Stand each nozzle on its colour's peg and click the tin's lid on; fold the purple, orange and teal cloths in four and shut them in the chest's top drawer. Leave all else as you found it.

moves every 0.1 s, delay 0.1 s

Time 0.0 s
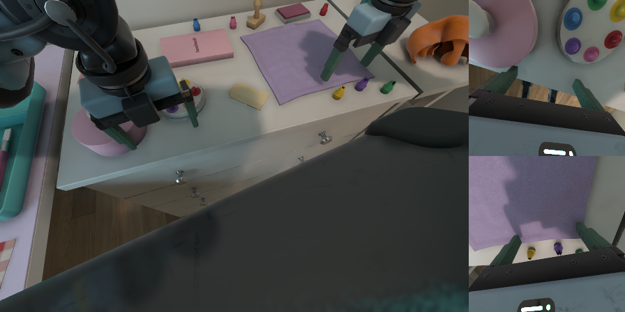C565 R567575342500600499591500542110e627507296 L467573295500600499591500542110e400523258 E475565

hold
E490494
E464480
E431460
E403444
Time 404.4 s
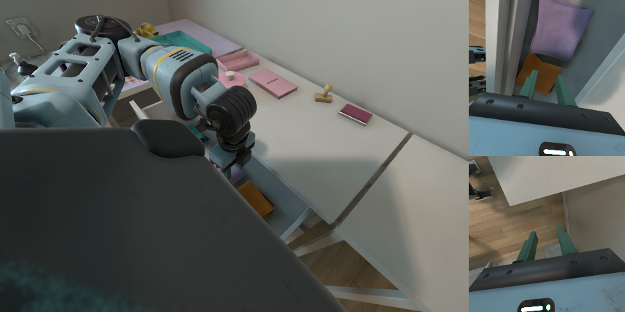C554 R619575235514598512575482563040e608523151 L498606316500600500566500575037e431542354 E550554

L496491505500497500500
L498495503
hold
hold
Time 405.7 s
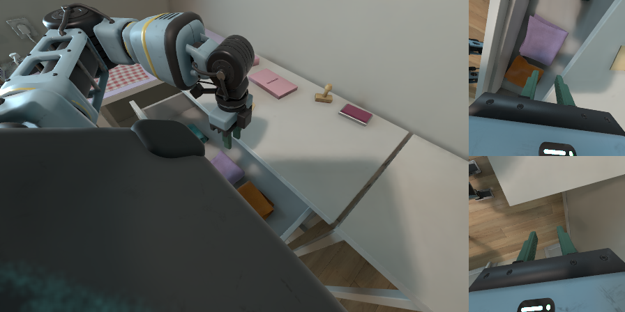C554 R619575235514598512575482563040e608523151 L498592334500600500554500584034e424538352 E550554

L506494533500495500500
L506499534500495500500e503497501
L506502534501496501500e505496502
L507502535501496500500
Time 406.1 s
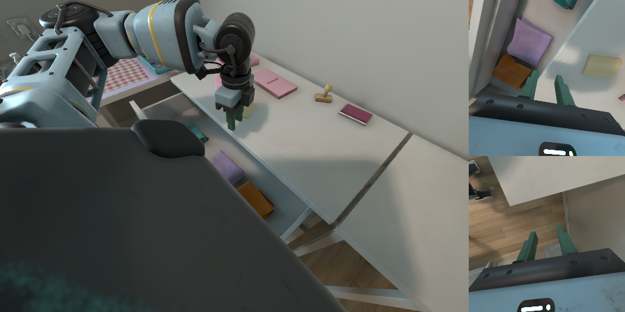C554 R619575235514598512575482563040e608523151 L501590348500600499548501588034e425537352 E550554

L507502535500496500500
L507503534500496500500
L507503535501495500500
L507503534501495500500
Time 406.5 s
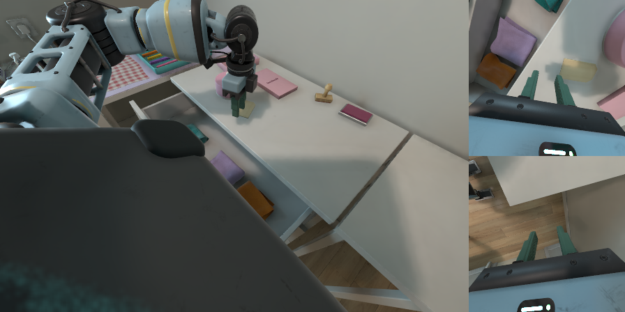C554 R619575235514598512575482563040e608522151 L504591363500600499542501591034e429537353 E550554

L507505532500496500500
L507509528500497500500
L508515519
L507520512501499500500
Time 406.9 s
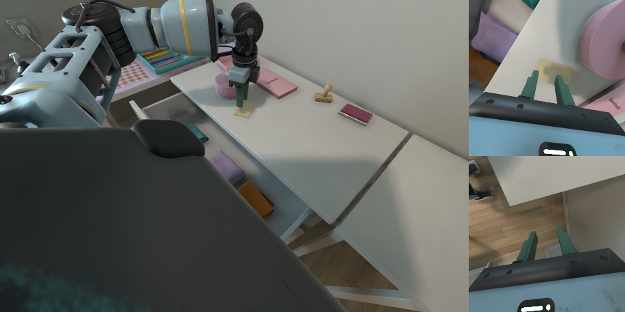C554 R619575235514598512575482563040e608522151 L507594376500600499537501593034e435538354 E550554

L506518507
L504513504
L502506501
L500502500
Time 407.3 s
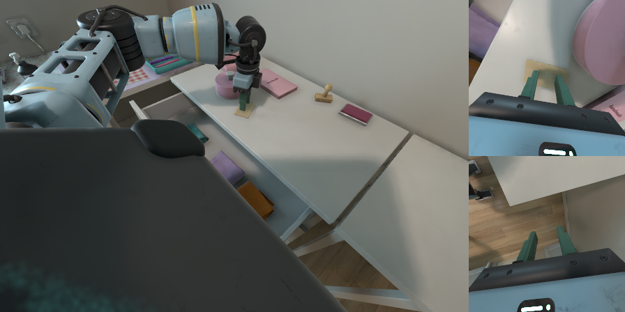C554 R619575235514598512575482563040e608522151 L509601379500600500536500593034e437540355 E550554

hold
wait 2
L500501500
L500502500
L500502500
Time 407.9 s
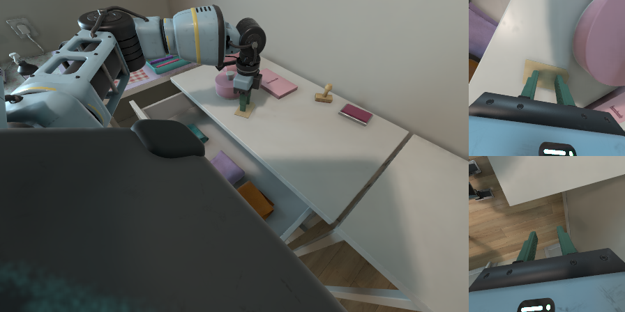C554 R619575235514598512575482563040e608522151 L509601379500600500536500593034e437540355 E550554

L500502500
L500502500
L500502500
L500502500
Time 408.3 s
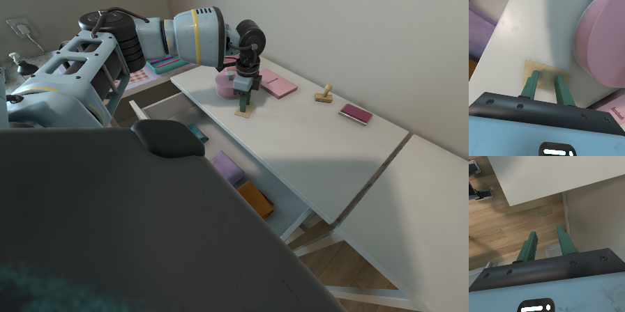C554 R619575235514598512575482563040e608522151 L509602379500600500536500593034e437540355 E550554

L501502499
L502502498500498500500
L503502496500496500500
L504502494500494500500
L505502493500493500500
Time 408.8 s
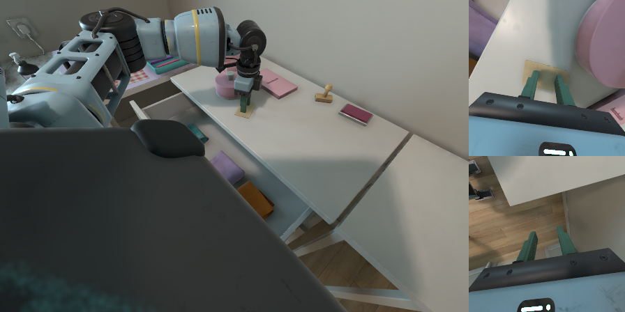C554 R619575235514598512575482563040e608522151 L510602378500600500533500595033e438541355 E550554

L505502493500492500500
L505502493500492500500
L506501493500492500500
L506501493500492499500
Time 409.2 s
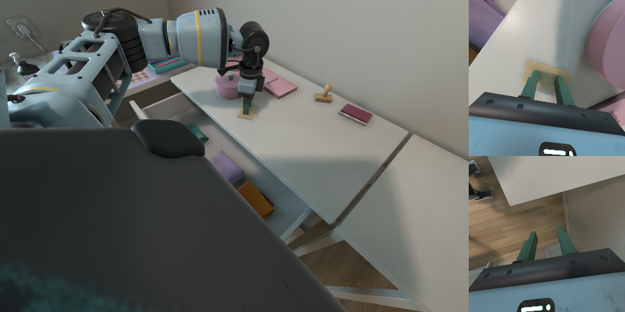C554 R619575235514598512575482563040e608522151 L512602376499600500522500598033e439541355 E550554

L505502493500493499500
L504502494500494500500
L504501495500495500500
L503501496500496500500
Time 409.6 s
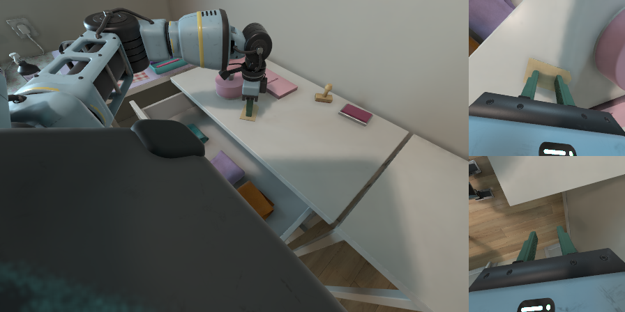C554 R619575235514598512575482563040e608522151 L514602373500600500512500599033e440541355 E550554

hold
hold
hold
L500492500
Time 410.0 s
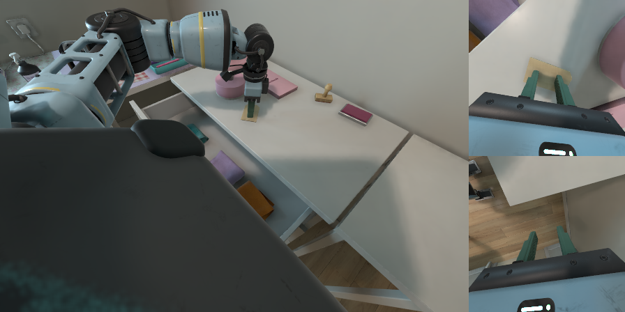C554 R619575235514598512575482563040e608522151 L514602372500600500509500600033e440541355 E550554

L498483500
L491477498501496499500
L482477496501492499476
L472482494501488499500
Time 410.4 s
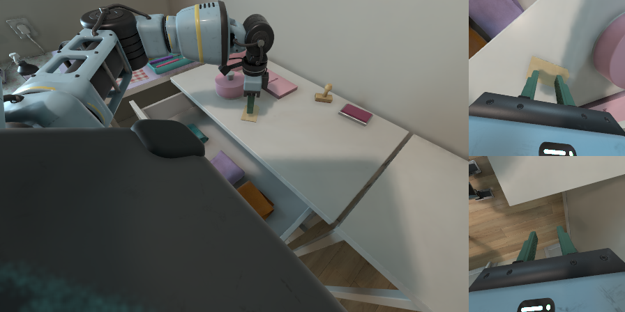C554 R618575235514598512575482563040e608522151 L511595372501600500505500600032e435538354 E550554

L466488492501485498500
L463492491501483498500
L462492491501483498500
L462493490501483498500
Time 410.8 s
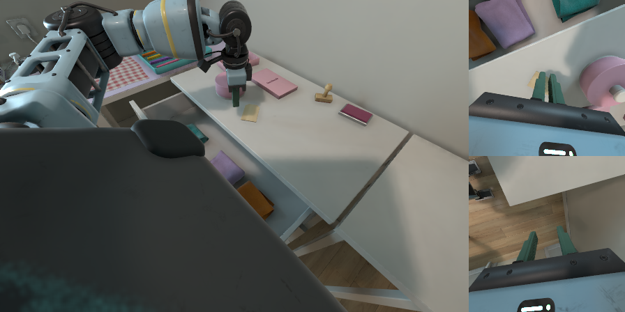C554 R619575235514598512575482563040e608522151 L499590368503600502486498599009e422538351 E550554

L462495490500484499500
L461497490500488499500
L461500489500492499500
L462503488500493499500
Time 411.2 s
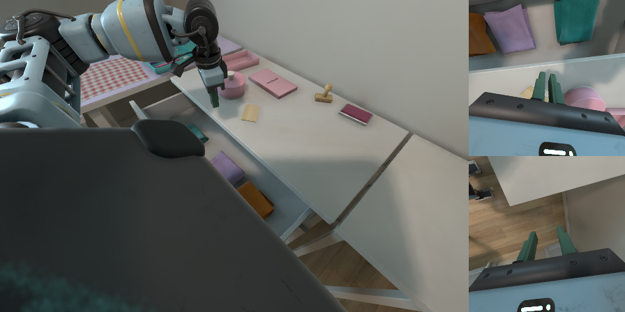C554 R619575235514598512575482563040e608522151 L480588363505600504463498593009e402540341 E550554

L462505488500493499500
Re500499500 L462505488500494500500e467507472
L461505488500494500500e468509469
L462504488500494499500
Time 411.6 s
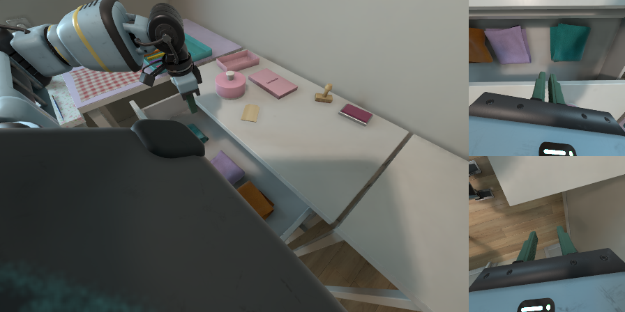C554 R619575235514598512575482563040e608522151 L464590358506600505454498589009e387543328 E550554

L462505488500493499500
L461505488500493499500
L461505488500494500500e476507461
L462505487500494500500e478508459
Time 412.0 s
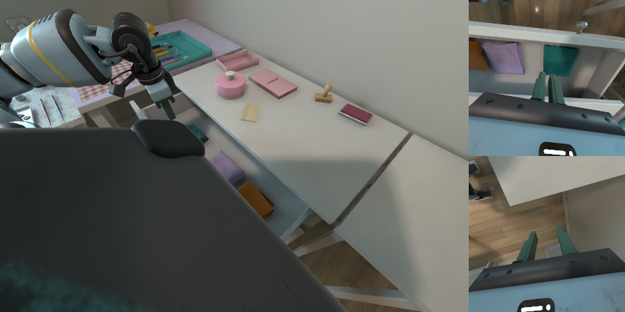C554 R619575235514598512575482563040e608522151 L448592352507600506445499584009e375546311 E550554

L462505487500493499500e481508457
L464507488500493499500e484506458
L468511490500494499500e487505462
L475519492e491504469
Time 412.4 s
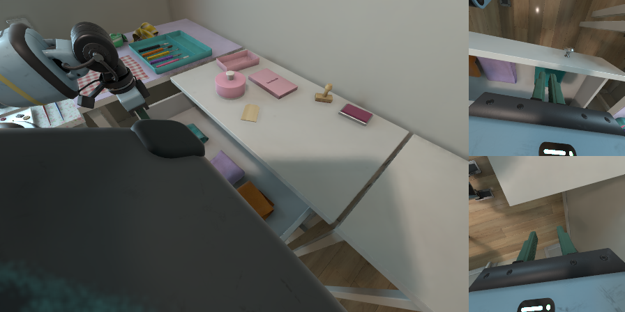C554 R619575235514598512575482563040e608522151 L432595347508599507437500578009e368549293 E550554

L483527494501499499500e494505476
Re500500500 L490534496e497507482
L495536498502500499500e499507488
Re500499500 L497535499502500498500e500507492
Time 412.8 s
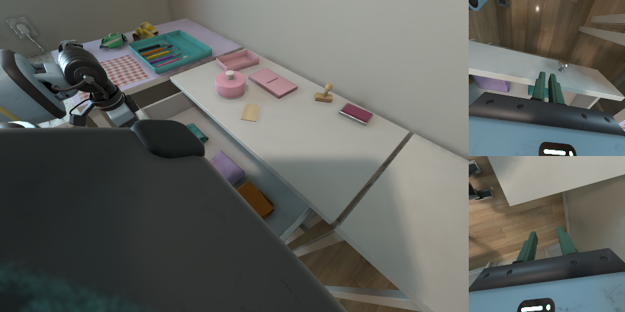C554 R619575235514598512575482563040e608522151 L426607344510599508436500577009e367551285 E550554

L498531499e500506495
L499523499501500499500e499501497
L499516499e500496501
L499507499
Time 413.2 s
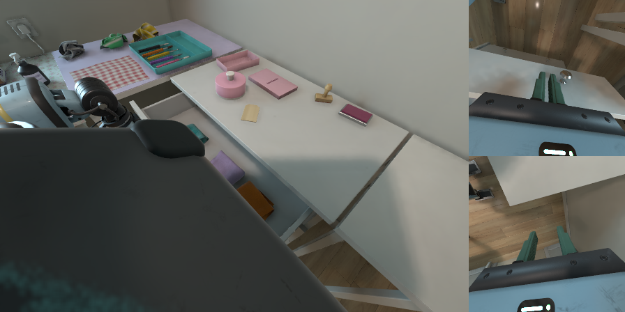C554 R618575235514598512575482563040e608522151 L425619344512599510436500577009e366552284 E550554

hold
hold
L500500500
L501500500
L503500503
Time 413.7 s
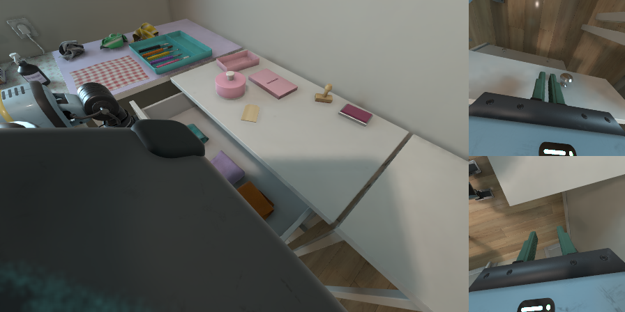C554 R619575235514598512575482563040e608522151 L425621344512599510436500577009e367552284 E550554

L507500505501500499500
L510500508
L512500510501500498500
L514500511502500498500
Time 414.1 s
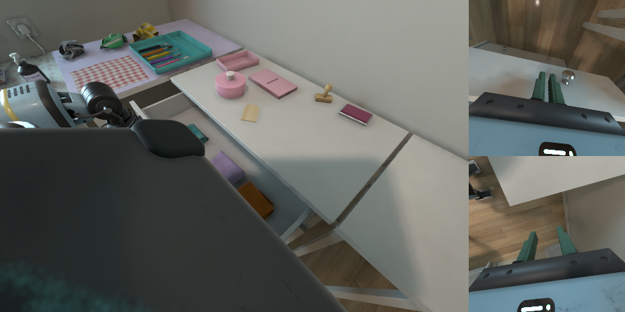C554 R619575235514598512575482563040e608522151 L429621347513599511436500577009e367552288 E550554

L514500511503499497500e504506511
L514500511503500497500e503507509
L515500513503500496500e504508510
L517500514503500496500
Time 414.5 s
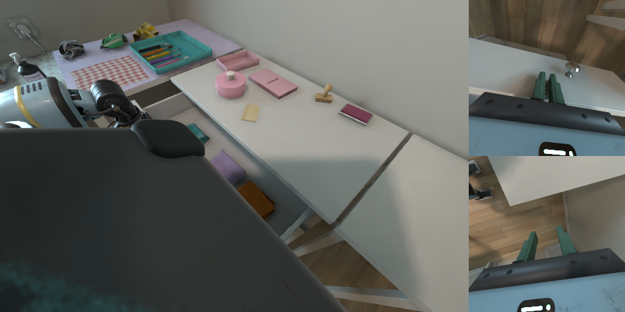C554 R619575235514598512575482563040e608522152 L434621351517598514435500576009e369554293 E550554

L516500514504500496500
L516500513504500496500
L515500513504500495500
L516500513504500495500e504506508
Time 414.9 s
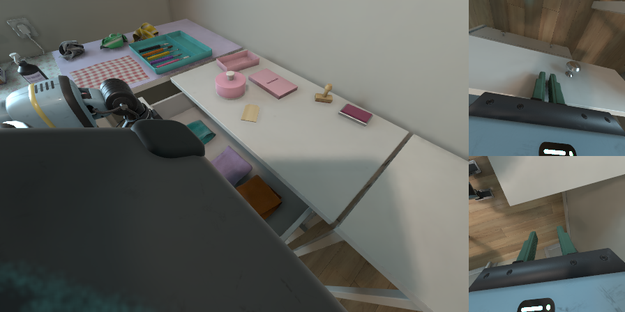C554 R619575235514598512575482563040e608522152 L440621356521596518435500576008e370555297 E550554

L516500513504500496500e505508509
L516500514503500496500
L515500513503500496500
L515500513504500496500
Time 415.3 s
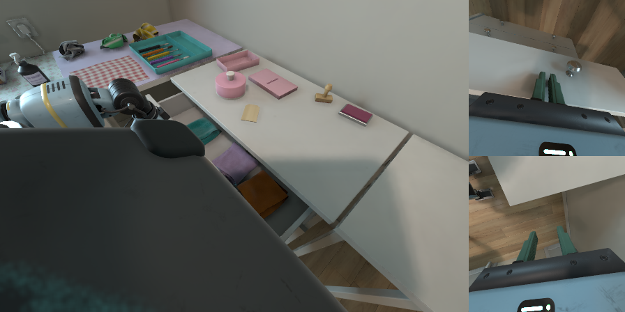C554 R619575235514598512575482563040e608522152 L446621361527594522435500576009e372557302 E550554

L515500513504500496500
L516500514503500496500
L516500513503501496500e505504510
L515500513504501496500e506506509
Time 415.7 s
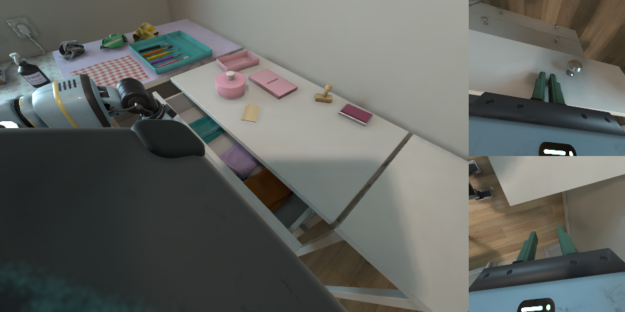C554 R619575235514598512575482563040e608522152 L452621366531591526435500576009e374558306 E550554

L515500513504500496500
L515500513503500496500e506494514
L516500513503500496500e505489515
L516500513503500496500e506490515
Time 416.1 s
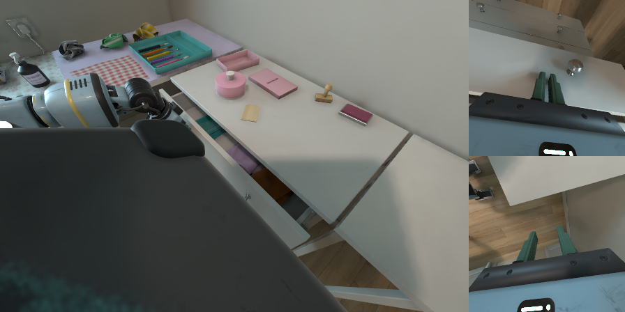C554 R619575235514598512575482563040e608522152 L457621371536588530435500576009e377556312 E550554

L515500513503500496500e507493514
L514500512503500497500e507492514
L512500510503500497500e506491512
L510500508
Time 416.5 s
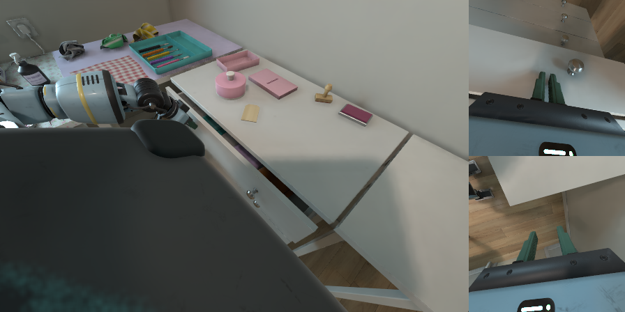C554 R619575235514598512575482563040e608522152 L463621376540585534435500576009e379553317 E550554

L507500506502500498500
L505500504
hold
hold
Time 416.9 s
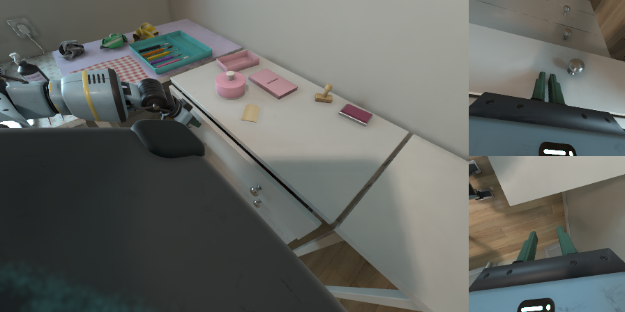C554 R619575235514598512575482563040e608522151 L465621377541584535435500576009e380552318 E550554

hold
L503500502
L505500504
L506500505e506494509
L506500505e504491508
